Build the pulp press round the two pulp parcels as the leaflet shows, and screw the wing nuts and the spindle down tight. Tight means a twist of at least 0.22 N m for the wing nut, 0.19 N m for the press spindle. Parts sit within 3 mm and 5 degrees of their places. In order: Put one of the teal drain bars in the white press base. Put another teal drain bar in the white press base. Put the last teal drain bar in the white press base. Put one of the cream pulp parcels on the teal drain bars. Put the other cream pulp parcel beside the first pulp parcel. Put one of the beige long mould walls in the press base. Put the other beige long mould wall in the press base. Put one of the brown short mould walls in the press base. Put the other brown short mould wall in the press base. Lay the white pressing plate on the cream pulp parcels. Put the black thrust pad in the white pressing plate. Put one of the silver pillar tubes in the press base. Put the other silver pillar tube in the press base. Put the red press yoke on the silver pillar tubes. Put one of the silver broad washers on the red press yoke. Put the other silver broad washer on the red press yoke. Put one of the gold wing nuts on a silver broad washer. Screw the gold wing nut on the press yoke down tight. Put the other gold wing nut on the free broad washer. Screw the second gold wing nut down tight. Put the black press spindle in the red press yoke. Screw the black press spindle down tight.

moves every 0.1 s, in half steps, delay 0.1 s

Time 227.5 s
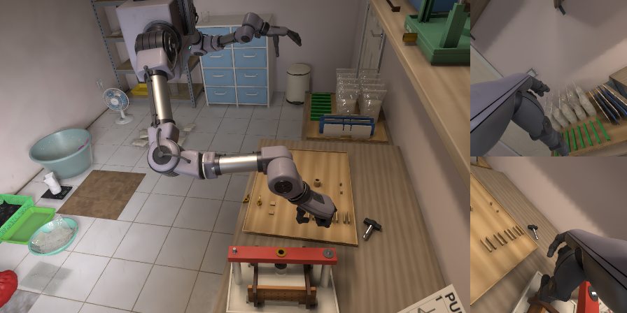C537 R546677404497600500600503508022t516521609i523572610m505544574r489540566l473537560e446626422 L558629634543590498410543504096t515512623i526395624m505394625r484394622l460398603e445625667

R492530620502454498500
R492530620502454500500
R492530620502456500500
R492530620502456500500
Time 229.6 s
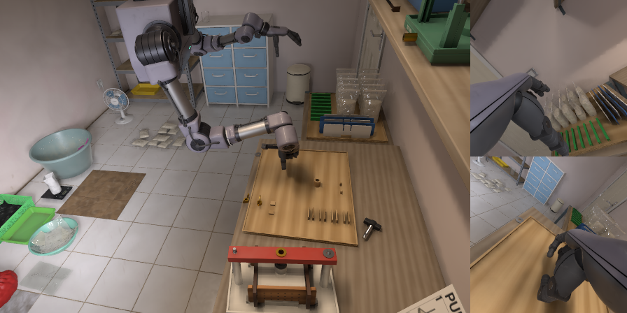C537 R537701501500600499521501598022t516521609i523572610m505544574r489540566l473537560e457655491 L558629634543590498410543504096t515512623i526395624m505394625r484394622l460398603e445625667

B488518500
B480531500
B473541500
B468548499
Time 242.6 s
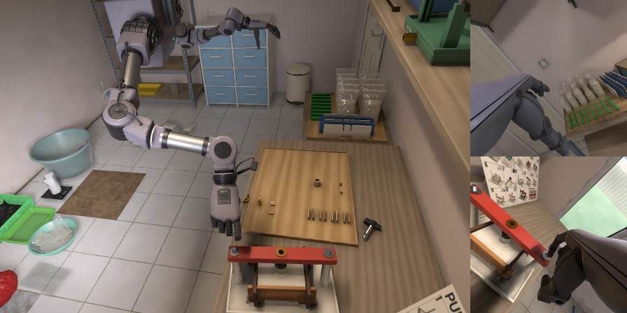C537 R488666392495600500505500400021t515521609i523571610m505544574r489540566l473537559e411605445 L537629669542591498410542504096t515512623i526395624m505394625r484394622l460398603e424625703

R504548618503470496500
R506548619503470496500
R507548617502470498500
R507548615500472498500
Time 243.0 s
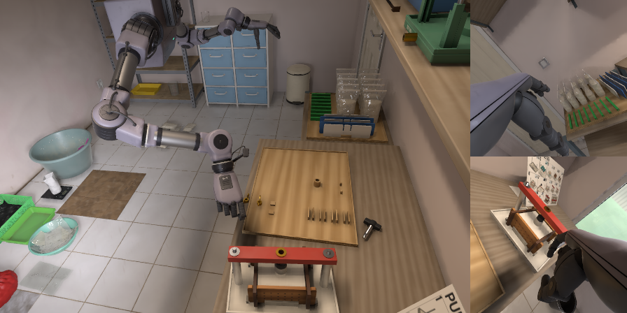C537 R489676417497600500527501404021t515521609i523571610m505544574r489540566l473537559e402608447 L537629669543590498410543504096t515512623i526395624m505394625r484394622l460398603e424625702

R507548615501472496500
R507546613501472496500
R504544608500472498500
R505540600500474498500
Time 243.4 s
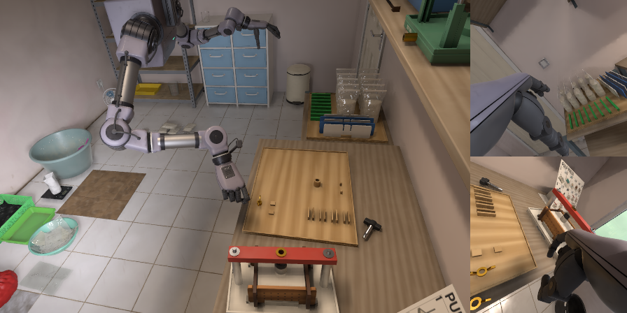C537 R490686441499600499546500411021t515521609i523571610m505544574r489540566l473537559e396631465 L537629670543590498410543504096t515512623i526395624m505394625r484394622l460398603e424625702

R504530574500480498500
R502520547502488498500
R500510522502494498500
R501504508
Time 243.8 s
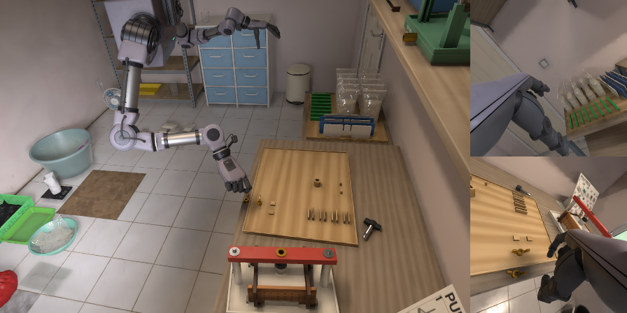C537 R490693458500600499559499419021t515521609i523571610m505544574r489540566l473537559e393643483 L537629670543590498410543504096t515512623i526395624m505394625r484394622l460398603e424625702

R500502502
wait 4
Rt500500501i500502502m500500501
Rt500495508i501508510m500500512
Rt500483514i502521515m500511532
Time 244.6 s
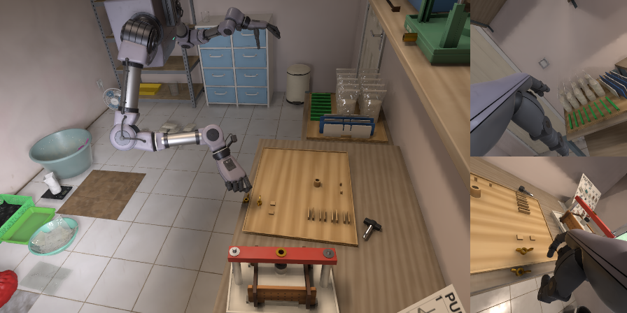C537 R490694459500600500560500420021t515521609i523571610m505544574r489540566l473537559e393644484 L537629670543590498410543504096t515512623i526395624m505394625r484394622l460398603e424625703

Rt500472513i502527512m500541547
Rt500474507i502522505m500555539
Rm500550518
Rt500493499i501506499m500528502
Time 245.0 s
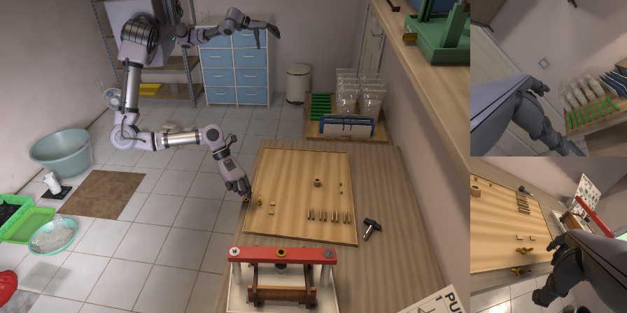C537 R490694459500600500560500420078t515496624i525600625m505577623r489540566l473537559e393644484 L537629670543590498410543504096t515512623i526395624m505394625r484394622l460398603e424625703

Rt500497499m500512499
hold
hold
hold
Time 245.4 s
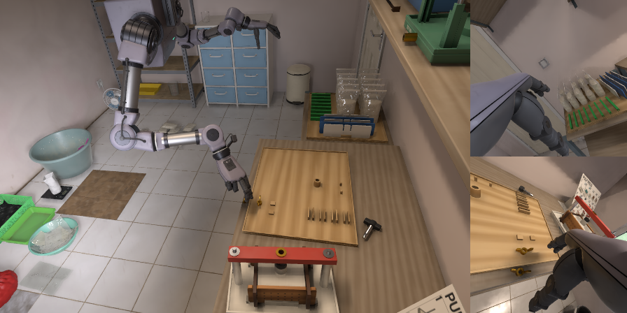C537 R490694459500600500560500420096t515488623i526606624m505606625r489540566l473537559e393644484 L537629670543590498410543504096t515512623i526395624m505394625r484394622l460398603e424625703

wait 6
R502504500t500507502i500498501m500498500
R502510500t500511502i499495501m500495500
R504512501500498500500t500513501i499492501m500491500
R502510500t500513500i499490500m500490500
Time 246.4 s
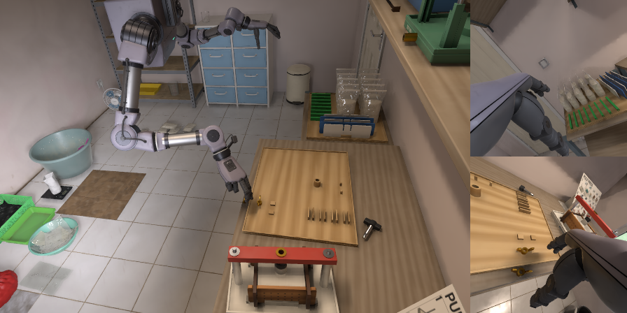C537 R491695459500600500560500420092t515496625i526602625m505603625r489540566l473537559e393644485 L537629670543590498410543504096t515512623i526395624m505394625r484394622l460398603e424625703

R502510500t500510500i499490500m500489500
R504510501t500510500i499490500m500489500
R504510501500498500500t500510500i499490500m500489500
R504510501t500511500i499489500m500489500
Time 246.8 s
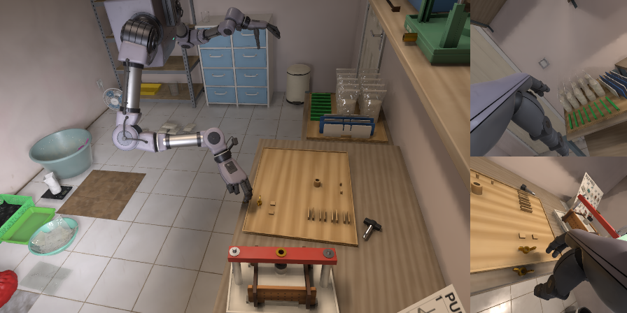C537 R491697459500600500561500420065t515509625i524589625m505589625r489540566l473537559e394645486 L537629670543590498410543504096t515512623i526395624m505394625r484394622l460398603e424625702

R502512500t500511500i499489500m500489500
R502512500t500510500i499489500m500489500
R502510500t500509500i499489500m500489500
R504510501500498500500t500509500i499489500m500489500
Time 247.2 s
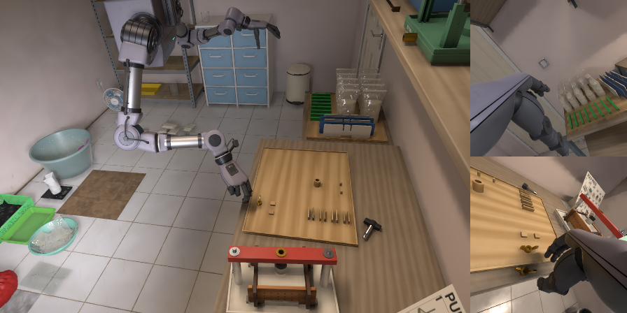C537 R492699459500600500561500421039t515522625i523576626m505575625r489540566l473537559e394646488 L537629670543590498410543504096t515512623i526395624m505394625r484394622l460398603e424625702

R504510501t500509500i499489500m500489500
R502510502t500502499i500498499m500498499
R502512500t501509497i500494498m500495498r500500498l500500499
R502512500t500501500i500497500m500498500r500499500l500500501
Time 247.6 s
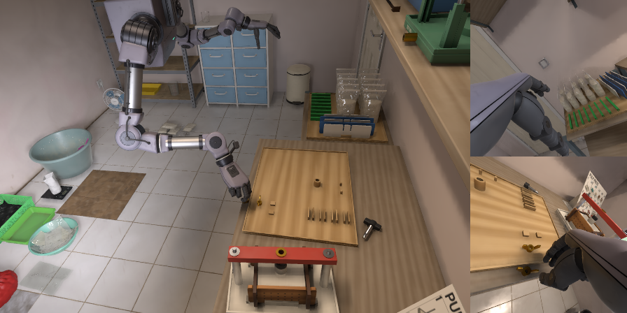C537 R492702460500600500562500421021t515530624i522566625m505566625r489540566l473537559e395647489 L537629670543590498410543504096t515512623i526395624m505394625r484394622l460398603e424625702

R504510501500498500500t500501500i500499500m500499500r500499500l500500501
R502510500t501507498i500497499m500497499r500500499l500500499
R502514500t500498501i500500501m500500501r500501501l500501500
R502518500t500501500i500500501m500499500r500501500l500500499
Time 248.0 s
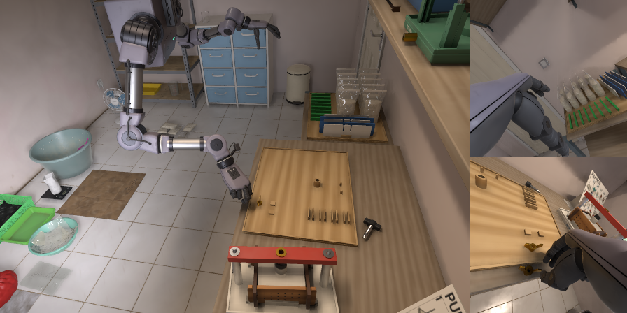C537 R493704460500600500563500422012t516535623i522562624m505563624r489540565l473538559e396648490 L537629670543590498410543504096t515512623i526395624m505394625r484394622l460398603e424625702

R502524500t500506498i500497499m500497499r500500499l500500499
R500528500t500499501i500499500m500499500r500500501l500500501
R500520500t500502500i500497500m500499500r500499500l500500501
Rt501507498i500495499m500497499r500500498l500500499
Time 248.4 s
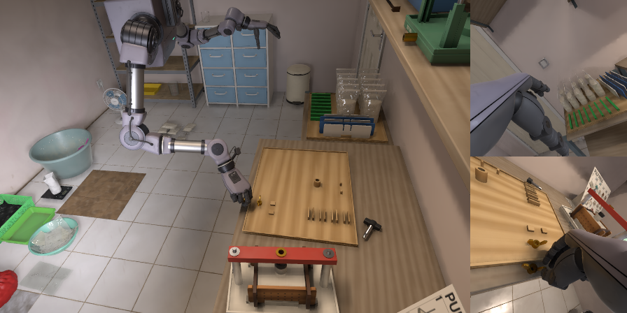C537 R493709460500600500563500422010t515536623i522561625m505561624r489540565l473538559e397649493 L537629670543590498410543504096t515512623i526395624m505394625r484394622l460398603e424625702

Rt500497501i500501500m500500501r500500501l500499500
Rt499497501i500500501r500500501
Rt499498502i500499501m500498501l500500501
Ri500496500m500496500
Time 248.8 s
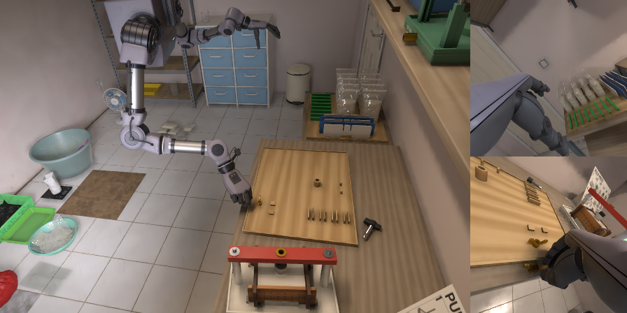C537 R493709460500600500563500422011t515535624i522560625m505561625r489540566l473537559e397649493 L537629670543590498410543504096t515512623i526395624m505394625r484394622l460398603e424625702

Rt500504500i499494500m500495500
Rt500505500i500495500m500495500
Ri500495500m500495500
Rt500502500i500498499m500495500
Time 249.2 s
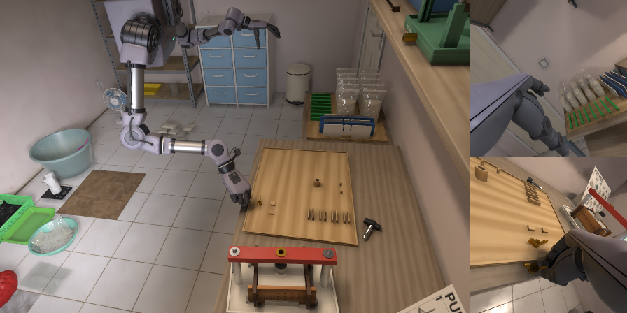C537 R493709460500600500563500422001t515539624i521555626m505555625r489540566l473537559e397649493 L537629670543590498410543504096t515512623i526395624m505394625r484394622l460398603e424625703

Rt501504498i500496498m500499499
Rt502513495i499492497m500496497r500501498l500500498
Rt503520491i499488495m500494495r500500497
Rt503521491i499487495m500493496l500500497
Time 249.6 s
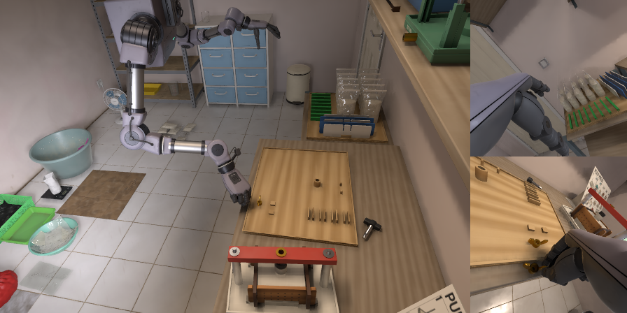C537 R493709460500600500563500422000t515541624i521554626m505551623r489540565l473538558e397649493 L537629670543590498410543504096t515512623i526395624m505394625r484394622l460398603e424625703

R500498500t503519492i499486494r500500497
R500480500r500500497l500500498
R502460498500498500500l500500498
R512444488498486500500i499485494r500500497l500500498
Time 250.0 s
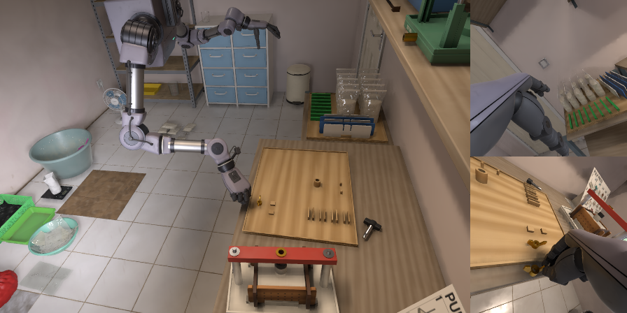C537 R493707460500600500563500422000t514543623i521554626m505549622r489540561l473538556e397649492 L537629670543590498410543504096t515512623i526395624m505394625r484394622l460398603e424625703

R524436478500472500500l500500498
R541432460500456502500
R553432450500444502500r500501498l500501498
R560430443500436500500
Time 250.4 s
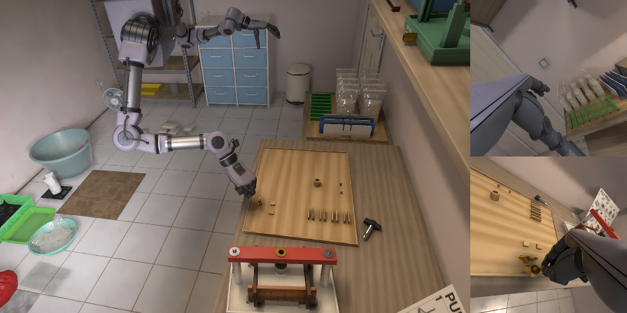C537 R499694454499600499579500439000t514543623i521554626m505549622r489540559l473538554e397642479 L537629670542590498410543504096t515512623i526395624m505394625r484394622l460398603e424625703

R560432443502434500500
R560434443502434500500r500501498l500501499
R560432443502436500500
R558432443500438498500
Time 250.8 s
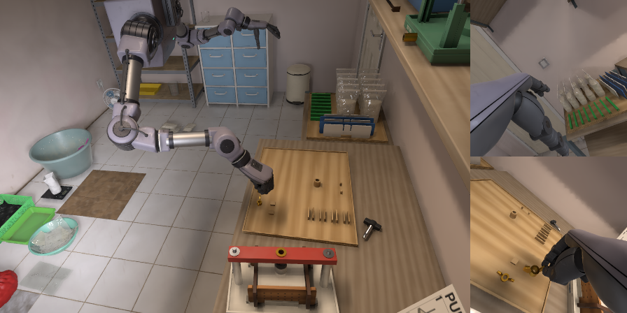C537 R512680443499600499598501483000t514543623i521554626m505549622r488542557l473539552e406624457 L537629669543590498410543504096t515512623i526395624m505394625r484394622l460398603e424625703

R560432443500436498500
R556436447500440500500t504517493r500501500l500501499
R552440454500444500500
R540456466500456500500
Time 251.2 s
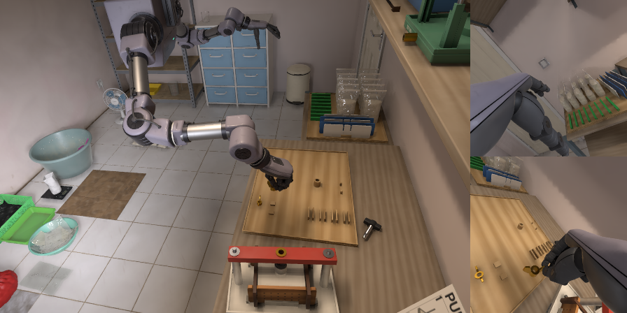C537 R525666431500600499596500527000t514543623i521554626m505549622r488542556l472540551e423616451 L537629670543590498410543504096t515512623i526395624m505394625r484394622l460398603e424625702

R528470478500468500500
R514486490500484500500
hold
R498500500
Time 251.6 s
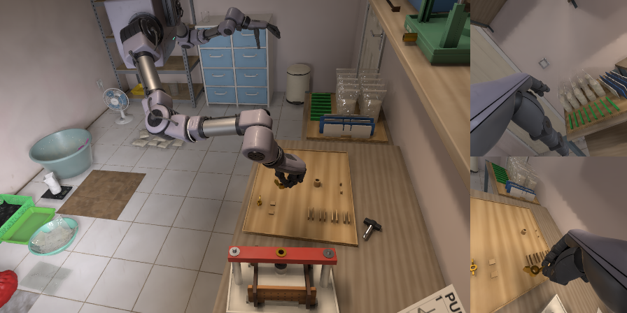C537 R530660427500600500589500546000t514543623i521554626m505549622r488543556l472540551e440615455 L537629669543590498410543504096t515512623i526395624m505394625r484394622l460398603e424625702

hold
B501499500
B506496498
B515490493
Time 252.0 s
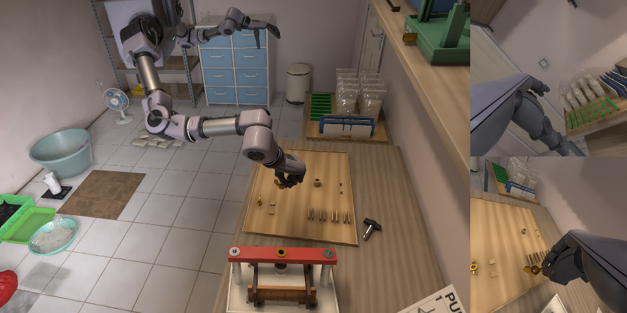C537 R530660427500600500589500545000t514543623i521554626m505549622r488543556l472540551e440615454 L537629669542591498410543504096t515512623i526395624m505394625r484394622l460398603e424625702

B526484488
B537477484
Rt505517493i499484493 B546472481
B550468479
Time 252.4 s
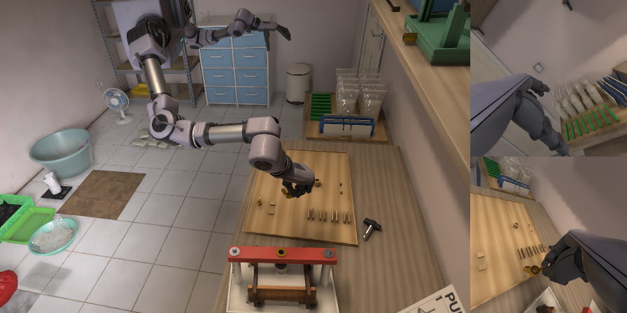C537 R536660414500600500591500542000t514543623i521554626m505549622r488543556l472540551e445615447 L552629656542590497410543508096t515512623i526395624m505394625r484394622l460398603e437625695

B553466477
B556464476
B554466476
B550468478
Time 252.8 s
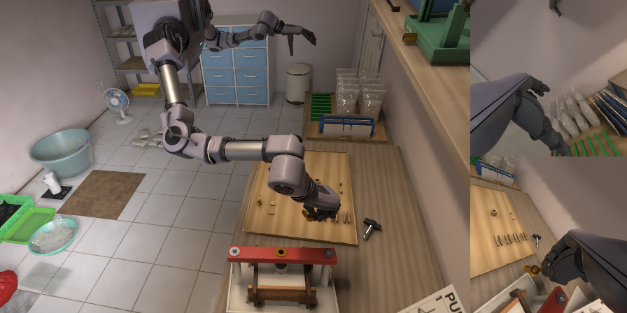C537 R546660390500600500593500535000t514543623i521554626m505549622r488543556l472540551e458615429 L579629630542590494411543514096t515512623i526395624m505394625r484394622l460398603e466625677

B545472480
B537477484
B527483488
B516490493
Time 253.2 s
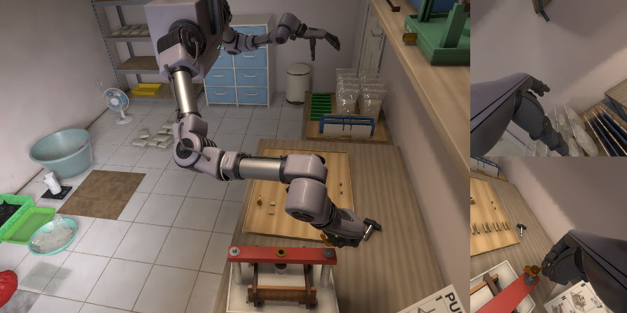C537 R553660370500600500595500530000t514543623i521554626m505549622r488543556l472540551e468615413 L599629608542590491412543519096t515512623i526395624m505394625r484394622l460398603e491625660

hold
hold
hold
hold
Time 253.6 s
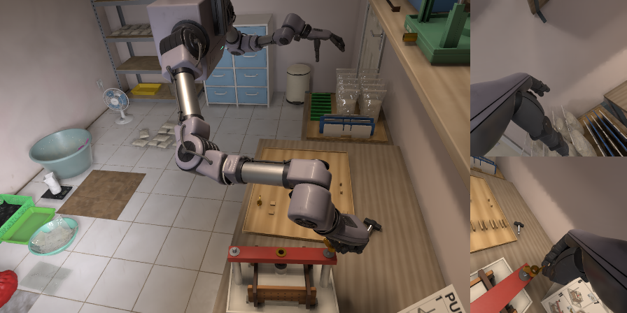C537 R554660368500600500596500530000t514543623i521554626m505549622r488543556l472540551e470615410 L601629606542591491412542520096t515512623i526395624m505394625r484394622l460398603e496625657

hold
hold
hold
hold
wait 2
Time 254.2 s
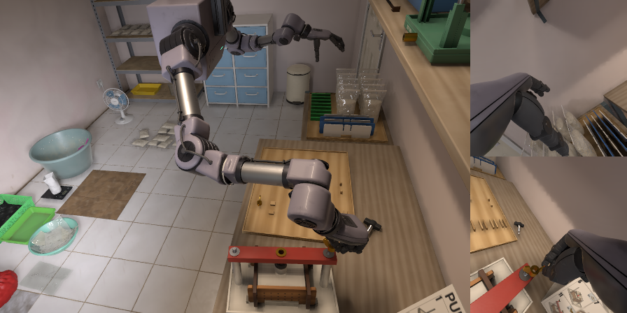C537 R554660368500600500596500530000t514543623i521554626m505549622r488543556l472540551e469615410 L601629605542590491412543520096t515512623i526395624m505394625r484394622l460398603e495625657

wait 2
R498502500507500495500
R496506499514500490500
R492508499518500489500
R494508499518500489500
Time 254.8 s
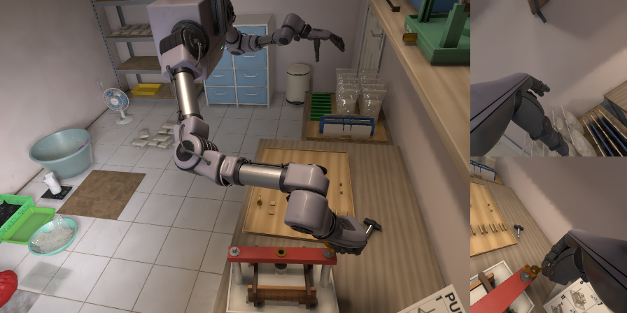C537 R553661368504600506595494529000t514543623i521554626m505549622r488543556l472540551e469615409 L601629605542590491412543520096t515512623i526395624m505394625r484394622l460398603e495625657

R496506499514500490500
R496506501512500492500
R496510501t505516494i499483493
R498512500
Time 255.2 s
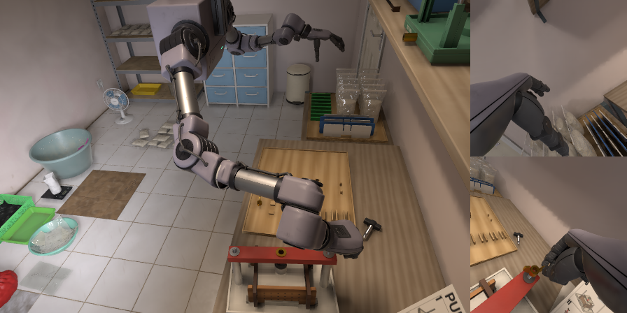C537 R552662368511598516595485528000t514542623i521554626m505549622r488543556l472540551e469613408 L601629605542590491412543520096t515512623i526395624m505394625r484394622l460398603e495625657

R500514500
R502514500t505518493m500495498
R502510500
hold
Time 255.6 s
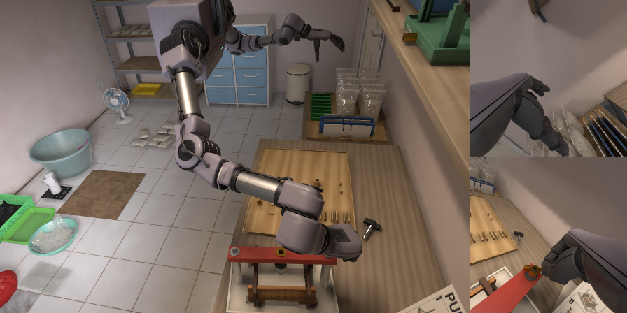C537 R553665368511598516595485528000t515542624i521553626m505548622r488543556l472540551e470614409 L601629605542590491412543520096t515512623i526395624m505394625r484394622l460398603e495625657

hold
R494504497500528502500t507527486i498478489m500491494
R489504494500556502500t507532483i498476487m500489493
R485504495500568500500t507533482i498475487m500489493
R486504498500568498500t507531483
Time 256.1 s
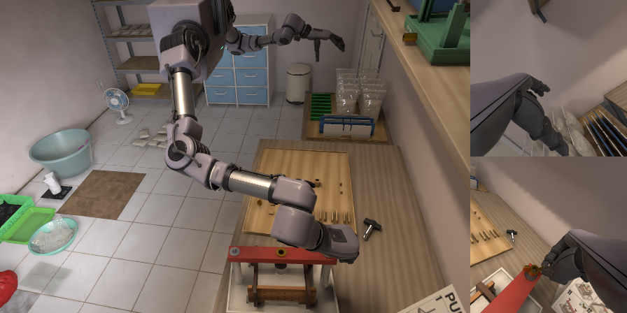C537 R552665367512598514599486510000t515543623i521554626m505546621r488543556l472540551e460614408 L601629605542590491412543520096t515512623i526395624m505394625r484394622l460398603e496625657

R486504500500568498500i498474486
R486504502500568498500
R487504504498568498500
R489504504498566500500t505526488i498479490m500493496
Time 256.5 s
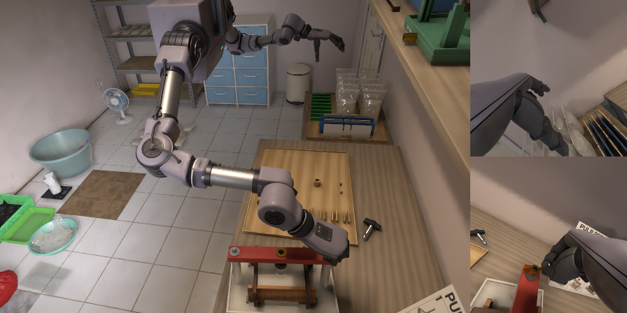C537 R549665367518598507591486462000t515543623i521554626m505545621r488543556l472540551e445612408 L601629605542590491412543520096t515512623i526395624m505394625r484394622l460398603e495625657

R491502503498546500500t502510496i499492497m500497498
Rt501500500i500501500m500501500
R498504500500504500500t500499500
Ri500501500
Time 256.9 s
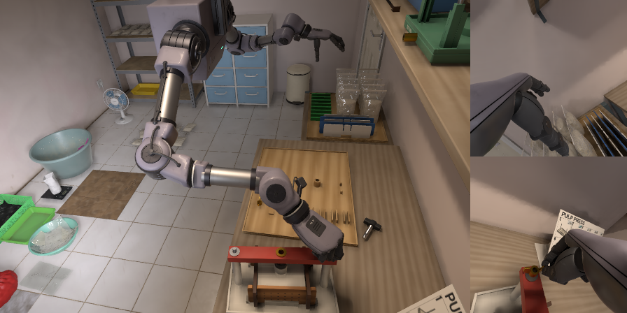C537 R548665367520598500575485435000t515542623i521555626m505547622r488543556l472540551e442617411 L601629605542590491412543520096t515512623i526395624m505394625r484394622l460398603e495625657

Rt500499500m500501500
Rt500498500i500502500m500502500
Rt500494500i501507499m500508501r500499502l500499502
Rt500489500i501510498m500514502r500498506l501498505
